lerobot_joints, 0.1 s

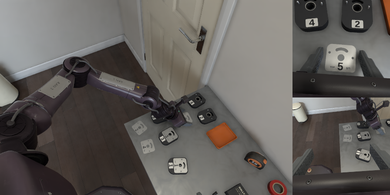R joints 31 67 -17 129 -64 31 -118, 378 -94 289, -1 87 -50, 100 0 -2, 110. L joints 65 50 -90 89 -31 -30 -77, 632 225 17, 62 -7 -78, -12 -99 0, 69. Torso joints 723. Camera 313 -88 865, 20 50 -84, 90 -44 -5
{"right_j1.pos": 30.9, "right_j2.pos": 66.9, "right_j3.pos": -17.3, "right_j4.pos": 128.9, "right_j5.pos": -64.4, "right_j6.pos": 30.7, "right_j7.pos": -117.7, "right_grip.pos": 100, "left_j1.pos": 64.9, "left_j2.pos": 50.4, "left_j3.pos": -89.8, "left_j4.pos": 89.2, "left_j5.pos": -30.7, "left_j6.pos": -30.4, "left_j7.pos": -76.9, "left_grip.pos": 62, "t1.pos": 723.1}

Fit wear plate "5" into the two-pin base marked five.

{"right_j1.pos": 31.0, "right_j2.pos": 66.9, "right_j3.pos": -17.3, "right_j4.pos": 128.8, "right_j5.pos": -64.5, "right_j6.pos": 30.7, "right_j7.pos": -117.8, "right_grip.pos": 100, "left_j1.pos": 64.6, "left_j2.pos": 50.3, "left_j3.pos": -90.0, "left_j4.pos": 88.9, "left_j5.pos": -30.2, "left_j6.pos": -30.2, "left_j7.pos": -77.2, "left_grip.pos": 62, "t1.pos": 723.1}
